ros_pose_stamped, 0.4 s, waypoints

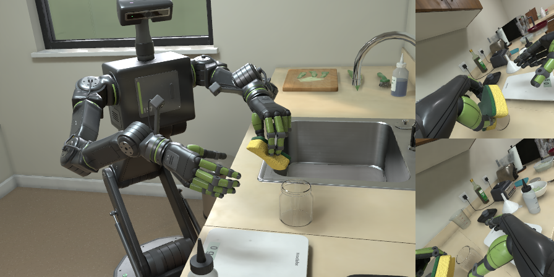R 739 -125 165, 31 89 -34, 94 -33 1, 96, tips 15 -12 123, 21 106 124, 4 106 125, -13 107 122, -28 104 102. L 717 8 159, 40 -17 -90, -90 11 -42, 32, tips 14 -18 125, 24 -66 126, 7 -65 127, -10 -41 61, -22 -40 56. Camera 1451 -561 572, -81 45 -38, 51 86 -7
right_pose: {position: {x: 0.7387, y: -0.1247, z: 0.1647}, orientation: {x: -0.665, y: -0.475, z: -0.471, w: 0.331}}
right_gripper: {position: 0.0960}
right_thumb: {thumb_x: 0.0149, thumb_y: -0.0120, thumb_z: 0.1231}
right_index: {index_x: 0.0211, index_y: 0.1057, index_z: 0.1242}
right_middle: {middle_x: 0.0040, middle_y: 0.1063, middle_z: 0.1253}
right_ring: {ring_x: -0.0125, ring_y: 0.1067, ring_z: 0.1216}
right_little: {little_x: -0.0281, little_y: 0.1044, little_z: 0.1022}
left_pose: {position: {x: 0.7174, y: 0.0084, z: 0.1591}, orientation: {x: -0.638, y: 0.737, z: -0.201, w: 0.099}}
left_gripper: {position: 0.0322}
left_thumb: {thumb_x: 0.0144, thumb_y: -0.0180, thumb_z: 0.1253}
left_index: {index_x: 0.0242, index_y: -0.0655, index_z: 0.1262}
left_middle: {middle_x: 0.0068, middle_y: -0.0647, middle_z: 0.1267}
left_ring: {ring_x: -0.0100, ring_y: -0.0411, ring_z: 0.0613}
left_little: {little_x: -0.0217, little_y: -0.0397, little_z: 0.0556}

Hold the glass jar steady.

right_pose: {position: {x: 0.7422, y: -0.1166, z: 0.1573}, orientation: {x: -0.665, y: -0.475, z: -0.471, w: 0.331}}
left_pose: {position: {x: 0.7563, y: 0.0247, z: 0.1656}, orientation: {x: -0.664, y: 0.677, z: -0.316, w: 0.028}}
left_gripper: {position: 0.0122}
left_thumb: {thumb_x: 0.0155, thumb_y: -0.0366, thumb_z: 0.1223}
left_index: {index_x: 0.0233, index_y: -0.0564, index_z: 0.1242}
left_middle: {middle_x: 0.0057, middle_y: -0.0553, middle_z: 0.1236}
left_ring: {ring_x: -0.0100, ring_y: -0.0413, ring_z: 0.0583}
left_little: {little_x: -0.0207, little_y: -0.0408, little_z: 0.0536}
